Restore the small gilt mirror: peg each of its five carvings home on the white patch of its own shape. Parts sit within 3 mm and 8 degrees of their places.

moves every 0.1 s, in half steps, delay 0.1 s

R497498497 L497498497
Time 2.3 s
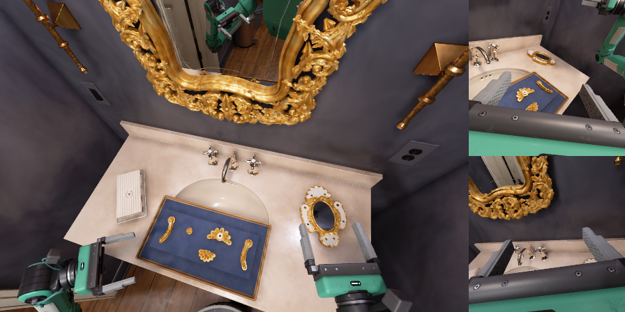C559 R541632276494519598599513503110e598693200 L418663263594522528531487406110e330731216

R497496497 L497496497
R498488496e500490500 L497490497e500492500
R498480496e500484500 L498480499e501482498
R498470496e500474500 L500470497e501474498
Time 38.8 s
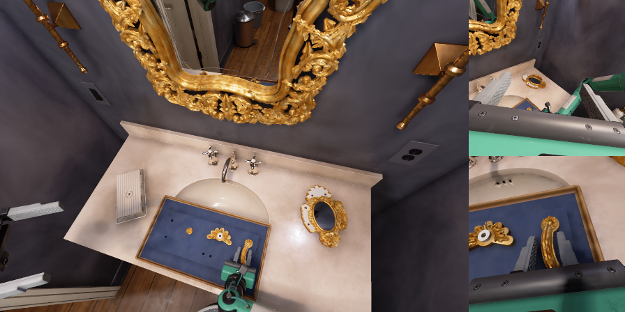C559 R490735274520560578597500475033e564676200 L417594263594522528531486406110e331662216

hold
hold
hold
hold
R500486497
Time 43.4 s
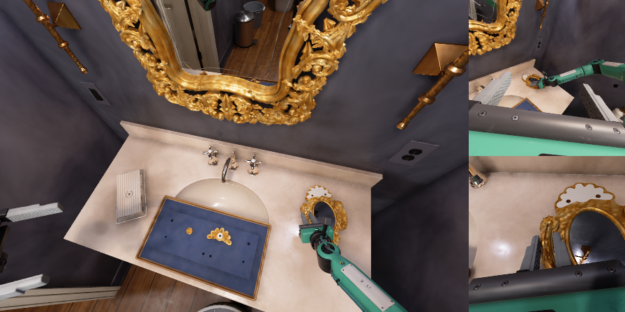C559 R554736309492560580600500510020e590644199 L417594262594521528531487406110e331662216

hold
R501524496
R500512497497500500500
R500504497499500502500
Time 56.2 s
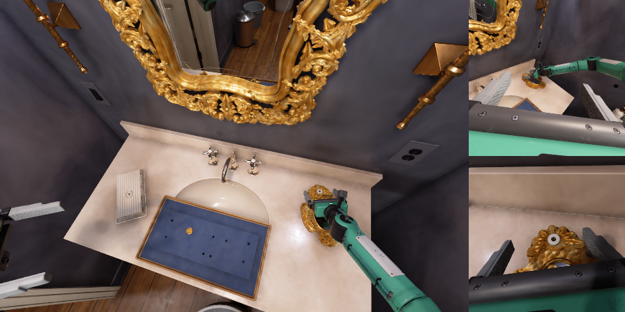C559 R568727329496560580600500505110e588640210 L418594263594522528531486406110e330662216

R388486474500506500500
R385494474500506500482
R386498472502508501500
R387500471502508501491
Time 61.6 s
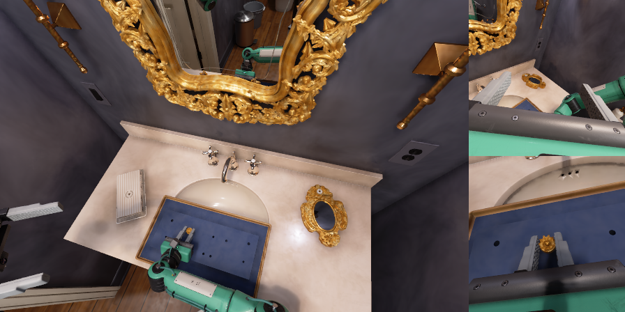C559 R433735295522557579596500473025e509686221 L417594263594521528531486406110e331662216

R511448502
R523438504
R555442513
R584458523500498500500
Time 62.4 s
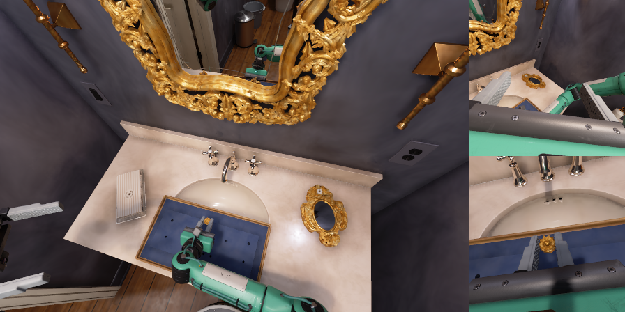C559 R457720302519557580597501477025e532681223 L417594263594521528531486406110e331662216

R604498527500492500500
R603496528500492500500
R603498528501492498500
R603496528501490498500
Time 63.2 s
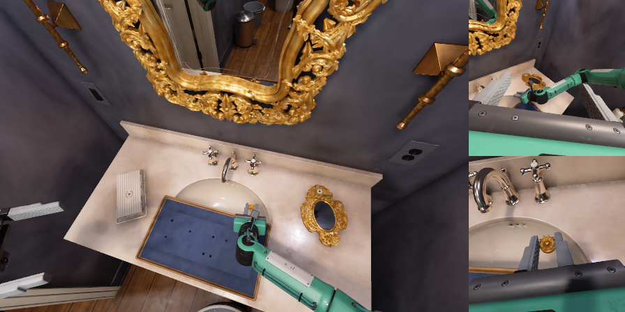C559 R501721315508557582599500490025e567663217 L417594263594522528531486406110e330662216

R601496527500490500500
R601498527500490500500
R601498527501492498500
R602496526501492498500
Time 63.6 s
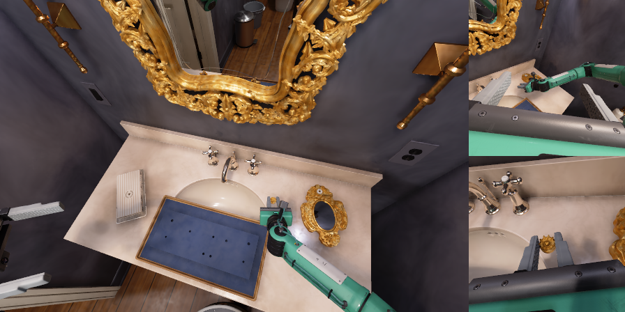C559 R523721322502557582600500497025e579653213 L418594263594522528531486406110e330662216

R602496526500492500500
R602498526500492500500
R601500527501492498500
R598500527500494500500
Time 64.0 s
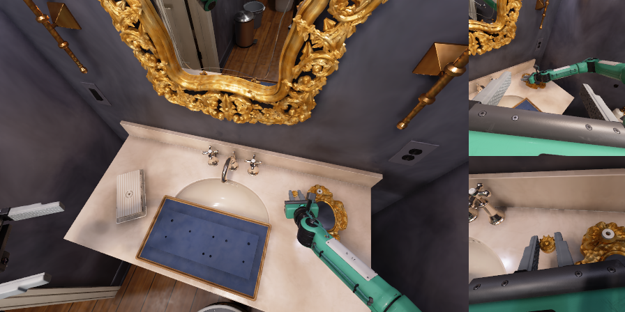C559 R545721328498557582600500503025e585645211 L418594263594522528531487406110e330662216

R592502525500496500500
R584504520500496500500
R569508515
R555508513
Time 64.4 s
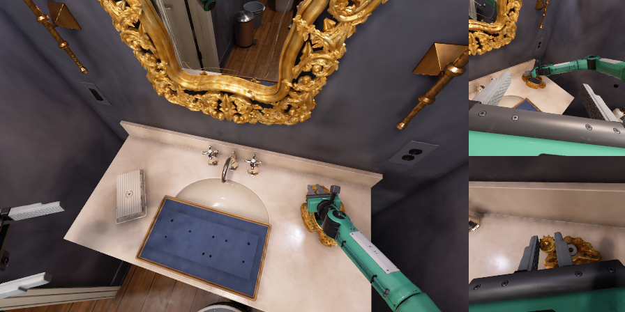C559 R564722334494557582600500507025e587640211 L418594263594522528531486406110e330662216

R536510507
R523508504
R510504501
hold
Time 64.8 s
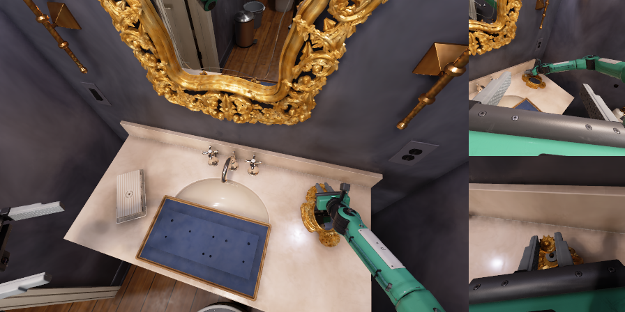C559 R571725336494557582600500507025e586640213 L418594263594522528531487406110e330662216

hold
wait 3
R494496498
R493496496
hold
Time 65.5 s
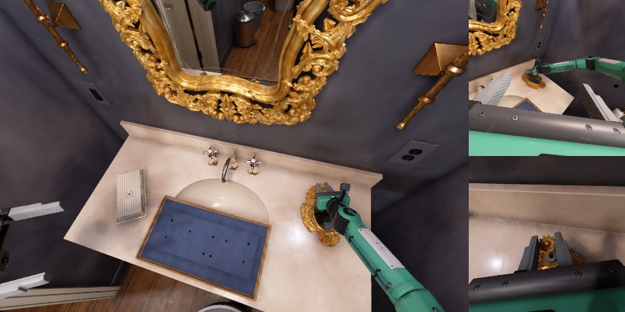C559 R571725336495557582600500507025e586641213 L418594263594522528531486406110e330662216

hold
R500498497
R501498493
R501500490
R502500491500500497500
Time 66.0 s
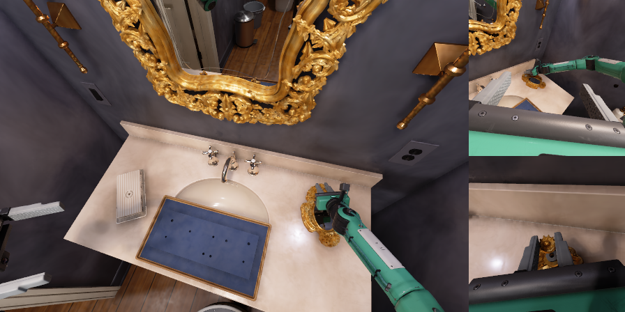C559 R571725336495557582600500507025e586641213 L418594263594522528531486406110e330662216

R502502491
R501502493
R498504493
R498508496
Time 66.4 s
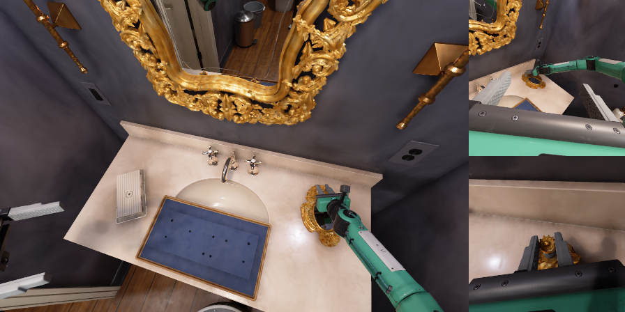C559 R572726334495557582600499507025e587641212 L418594263594522528531487406110e330662216

R498514496
R498516496
R498516496
R500518497
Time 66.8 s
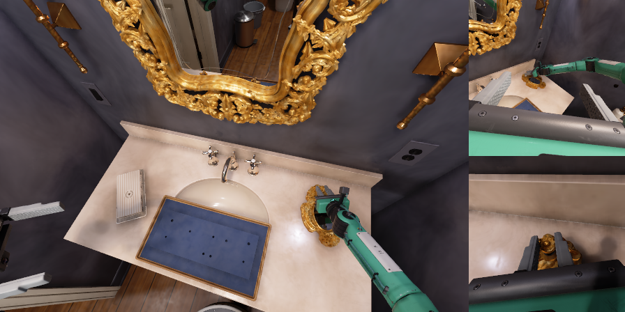C559 R572729334495557582600499507025e585644212 L418594263594522528531486406110e330662216

R500526497497500500500
R500534494
R501536496496502499500
R501532496
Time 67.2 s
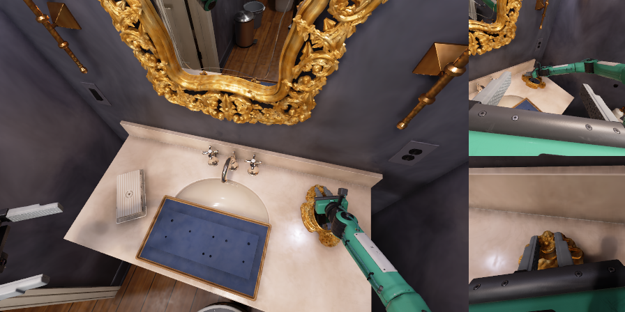C559 R571732334495557582600500507025e583647212 L417594262594521528531487406110e330662216

R501530496493500499500
R501520496494500500500
R501508496
R501500496497500500500
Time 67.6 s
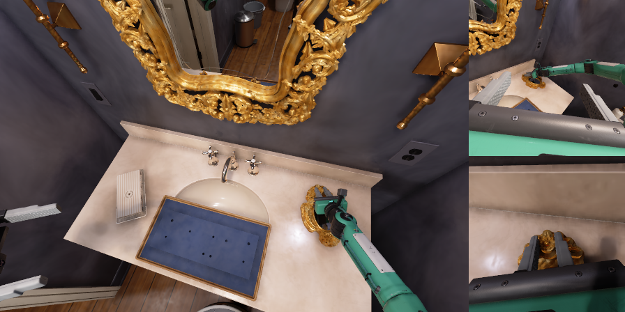C559 R571732334495557582600499506025e582648213 L417594262594521528531487406110e331662216

R500494497500500500500
R501492498
hold
hold
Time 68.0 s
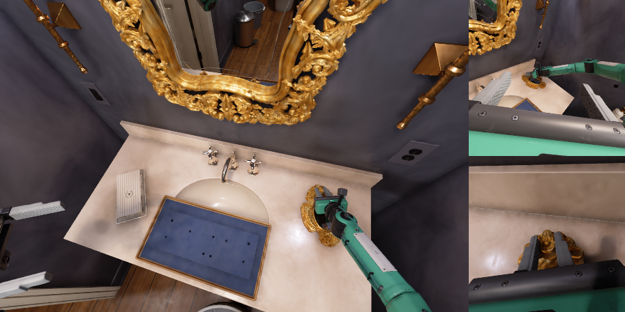C559 R572732334495558582600500506025e584647212 L418594263594522528531486406110e331662216

R497492497
R497496497
hold
hold
hold
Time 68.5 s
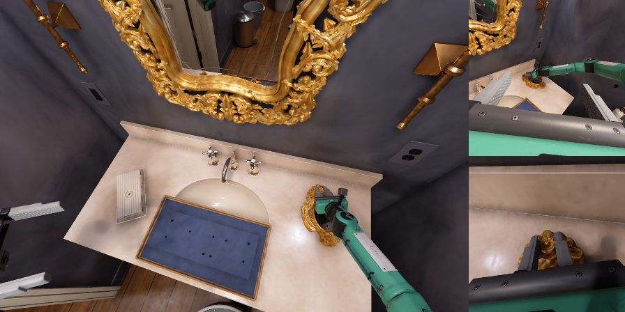C559 R572732334495558582600499506025e584646212 L418594263594522528531487406110e330662216

hold
hold
hold
hold
R497496497500500500514
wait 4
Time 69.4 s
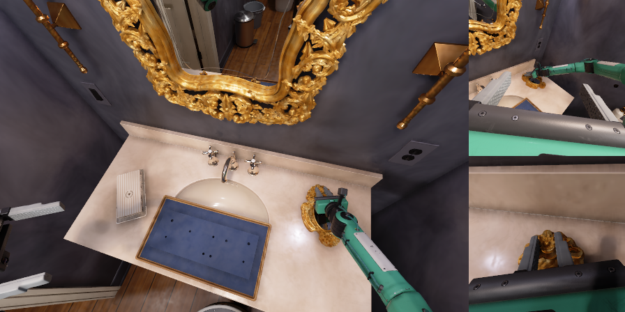C559 R572732334495558582600499506025e584646212 L418594263594522528531487406110e330662216

R500498497
hold
R498490496
R498476496
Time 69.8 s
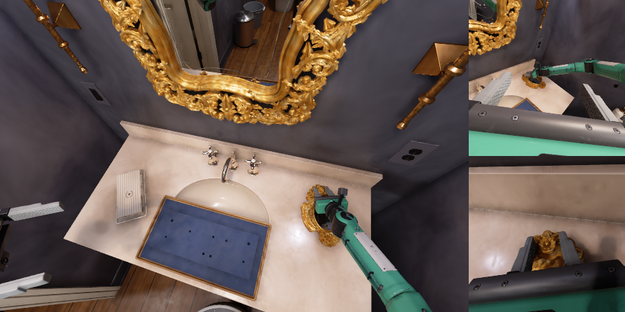C559 R572732334495558582600499506039e583646212 L418594263594522528531487406110e330662216

R499458489
R497444479501500498523
R497440458
R497444431500500500540
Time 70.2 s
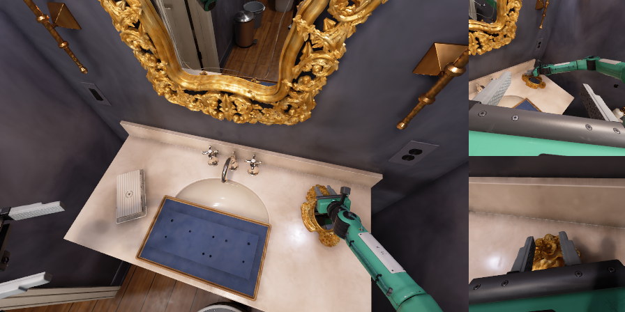C559 R572725333496557582600499506042e588640210 L418594263594522528531486406110e330662216

R497454412502498501526
R496464404502498501529
R496468401
R496468404
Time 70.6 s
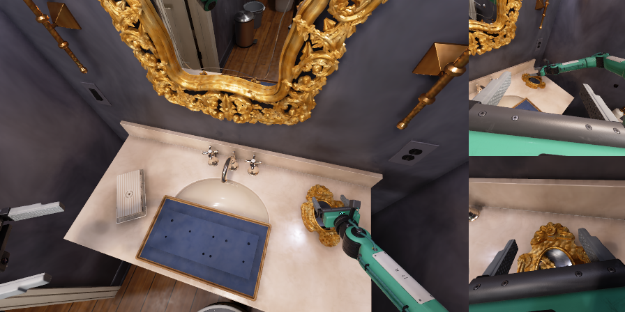C559 R572715316495557582600499506109e597630196 L418594263594522528531487406110e330662216

R497472410
R496476419
R497480431498498499500
R496482441
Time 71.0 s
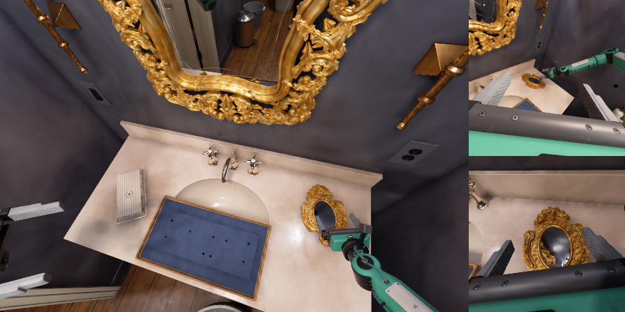C559 R572710297495557582600500506110e603617186 L418594263594522528531487406110e330662216

R497486455500500500500
R498490469
R499494480
R498496490
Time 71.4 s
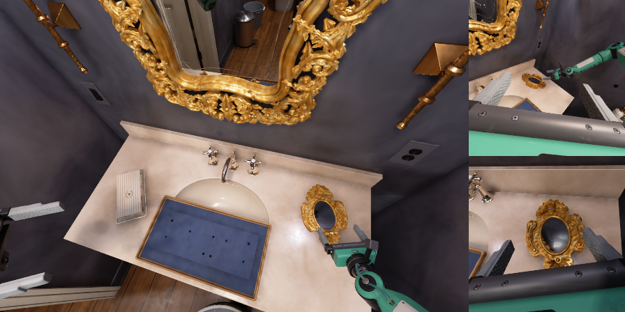C559 R572707288495557582600499506110e604607185 L418594263594522528531486406110e331662216

hold
hold
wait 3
R501498496
hold
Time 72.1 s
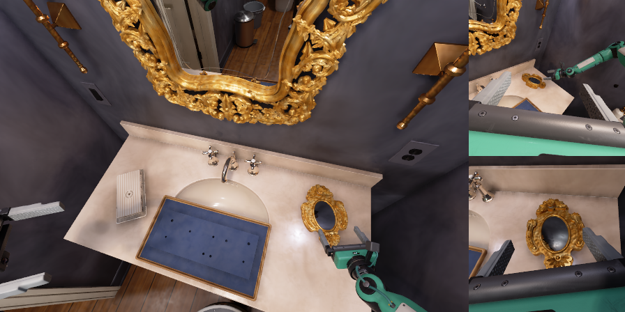C559 R572707287495557582600499506110e604606186 L418594263594522528531487406110e331662216

hold
hold
hold
hold
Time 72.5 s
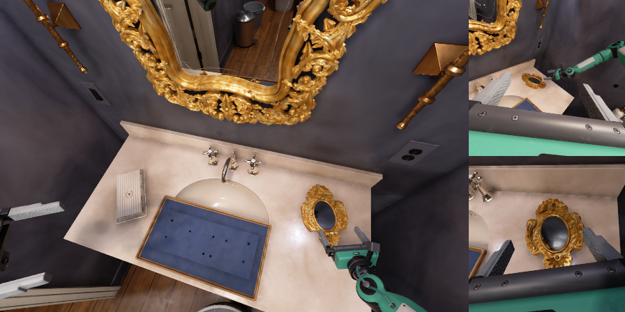C559 R572707287495557582600499506110e604606185 L418594263594522528531487406110e331662216

hold
hold
hold
hold
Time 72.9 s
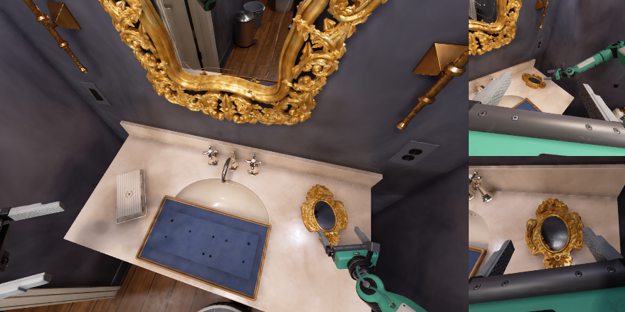C559 R572707287495557582600499506110e604606185 L418594263594522528531487406110e331662216

done
